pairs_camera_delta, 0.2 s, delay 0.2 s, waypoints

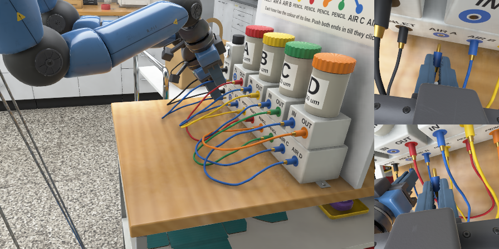R 83 -125 833, 40 55 73, 23 71 -66, 11. L 91 -93 988, 47 71 52, 27 45 -85, 11. Base. Camera 415, 5 -89 -46

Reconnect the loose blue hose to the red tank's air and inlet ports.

R: position x=+3 y=-2 z=+4 rotation rx=+0.6 ry=-0.2 rz=+0.1 grip=-11 | L: position x=+4 y=+0 z=+0 rotation rx=+0.0 ry=+0.0 rz=-0.1 grip=-11 | base forward=+0 left=+0 turn_left=+0.0
